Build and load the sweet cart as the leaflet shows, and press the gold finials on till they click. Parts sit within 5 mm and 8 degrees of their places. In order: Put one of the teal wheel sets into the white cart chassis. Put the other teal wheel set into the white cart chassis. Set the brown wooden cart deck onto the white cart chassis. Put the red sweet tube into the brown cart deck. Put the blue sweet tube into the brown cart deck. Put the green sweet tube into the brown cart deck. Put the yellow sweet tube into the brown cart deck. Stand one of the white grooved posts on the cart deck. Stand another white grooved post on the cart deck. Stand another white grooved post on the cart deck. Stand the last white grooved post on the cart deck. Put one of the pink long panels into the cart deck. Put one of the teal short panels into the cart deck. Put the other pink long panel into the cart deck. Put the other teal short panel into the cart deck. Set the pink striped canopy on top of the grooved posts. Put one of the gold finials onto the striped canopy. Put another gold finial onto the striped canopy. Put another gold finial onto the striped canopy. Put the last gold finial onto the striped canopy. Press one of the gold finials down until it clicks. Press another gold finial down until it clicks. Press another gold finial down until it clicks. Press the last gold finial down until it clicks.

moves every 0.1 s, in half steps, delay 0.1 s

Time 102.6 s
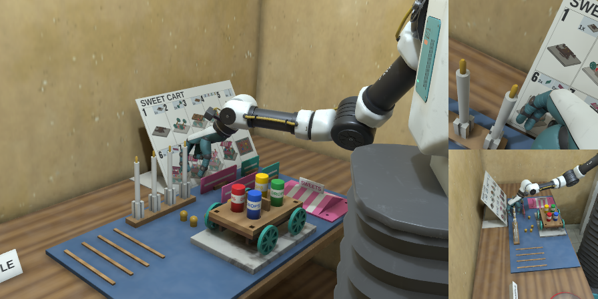C520 R482629562481596478423500564040t515520625i524574625m506574625r490540566l478539560e576577511

R473542458t500505499i500498500m500498499l501500499
R477532469t500503500i500497500m500497500l501500500
R487516481t500505499m500498499r500500499l500500499
Rt500499500i499500500m500501500r500501500l500501500
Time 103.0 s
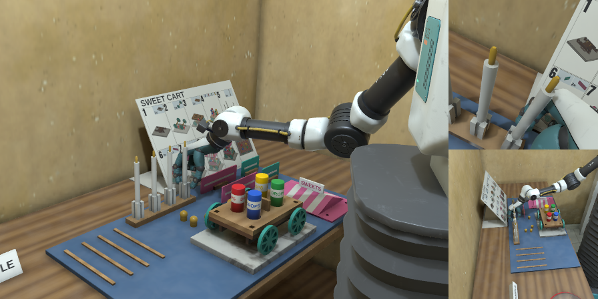C520 R477637556482596478423500564033t515524624i524571625m506571625r490540566l479539559e571579505

Rt500505499i500497499m500498499r500500499
R502496498t500502501i500496500m500497501r500500501l500500501
hold
Rt500502501i500497501m500496501
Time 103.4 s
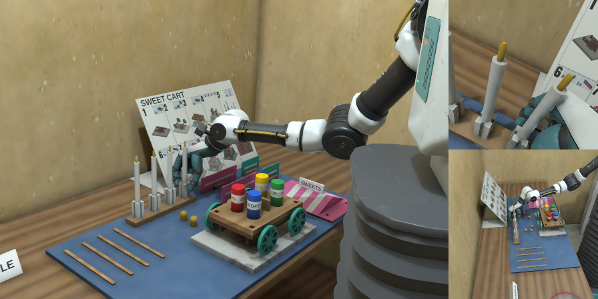C520 R477638555481596478423500564026t515527624i524568625m506569625r490540566l479539559e570579505

Rt500505500i500496500m500495500
Rt500505500i500495500m500495500
Rt499505500i500495500m500495500
Rt500504499i500498500m500498499r500500499l501500499
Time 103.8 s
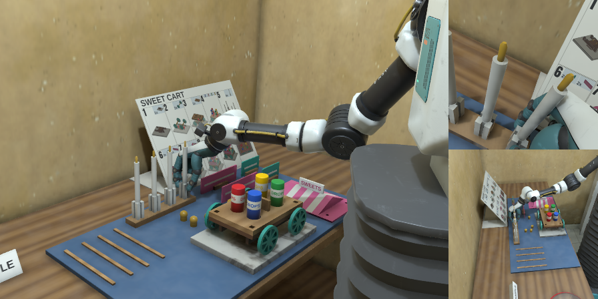C520 R477638555482596478423500564019t516530625i524564626m506564626r490540566l478539560e570579505

Rt501511496i499496498m500496497r500500497l501500498
Rt502518494i499493497m500493496l501500497
Ri499492497m500492497r500500497
Rr500500497l501500497
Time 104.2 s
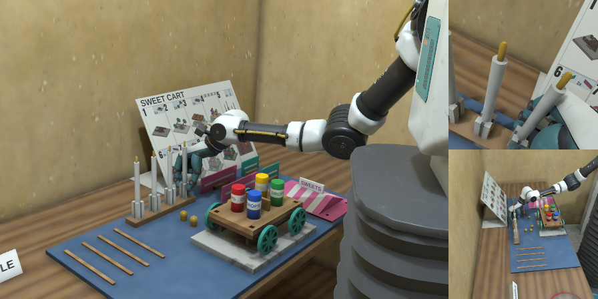C520 R477638555482596478423500564017t516531624i524564625m506563625r490540564l479539558e570579505

Rr500500497
Rr500500497l500500498
Rr500500497l500500498
hold
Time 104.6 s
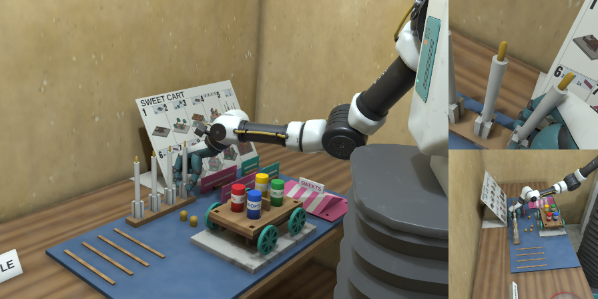C520 R477638555482596478423500564017t516531624i524563625m507563625r490540561l479539555e570579505

Rr500501498l500501498
hold
hold
R502494498r499501498l500501499
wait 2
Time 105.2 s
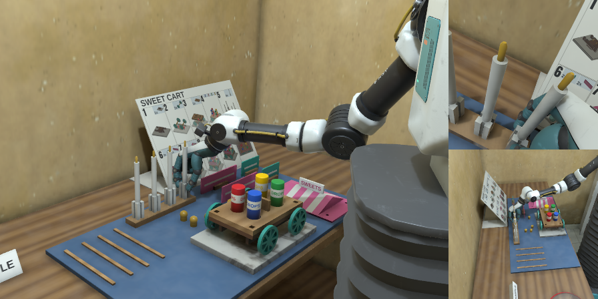C520 R477638555482596478423500564017t516531624i524563625m507563625r490541557l479540552e570579505

R502496498r500502499l500501499
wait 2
R500482498
R502468498
R503452494500492500500
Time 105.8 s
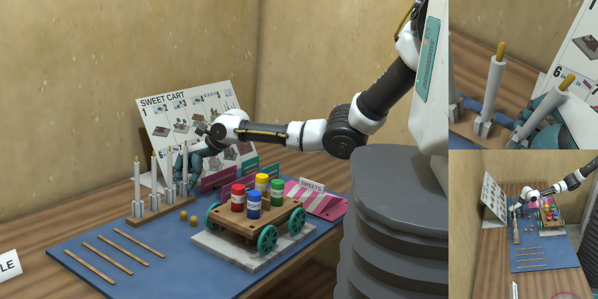C520 R477637555482596477423500564017t516531624i524563625m507563625r490543556l478542551e570579505

R508450489500482500500
R514452478500472500500
R522462467500464500500
R528468458500460500500
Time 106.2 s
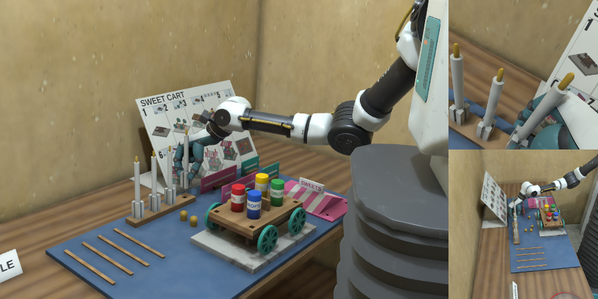C520 R478629554484596476417500556017t516531624i524563625m507563625r490543556l478542551e574578509

R529470452500460500500
R532474447498460500500
R531476445498458500500
R528476446498458500500
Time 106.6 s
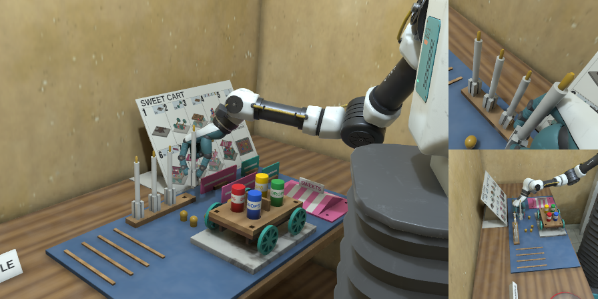C520 R484624545491596473405500532017t516531624i524563625m507563625r490543556l478542551e583577513

R526476446500460500500
R526476448500460500500
R524476447500460500500
R522476449498460500500
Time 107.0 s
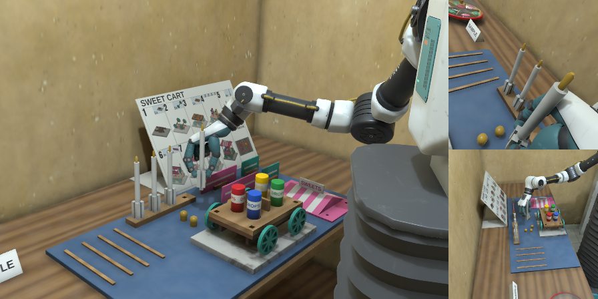C520 R490620535499596472400500505017t516531624i524563625m507563625r490543556l478542551e588574517

R520478449498460500500
R517478450500460500500
R517478450500460500500
R515478450500460500500
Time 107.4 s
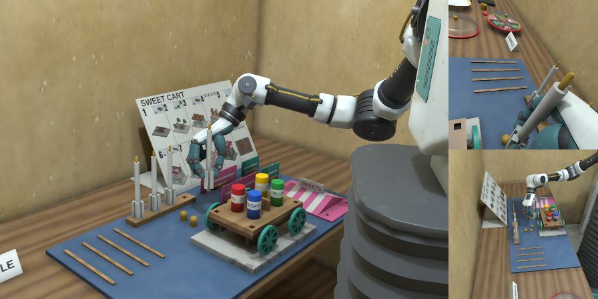C520 R494616525507596472403500477017t516531624i524563625m507563625r490543556l478542551e589573518

R515480450498460500500
R513482450498460500500
R511484449500460500500
R509488449500460500500
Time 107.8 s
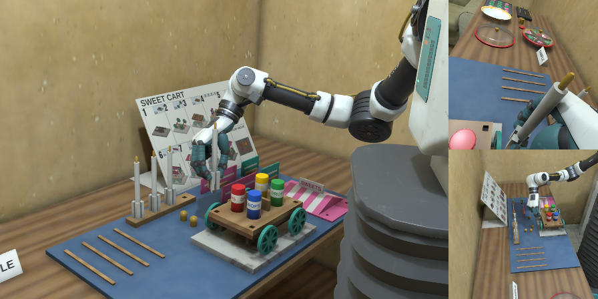C520 R497612516514596475412500452017t516531624i524563625m507563625r490543556l478542551e586574517

R509492449500460500500
R507502448500462498500
R505512450500466500500
R502512466500478500500
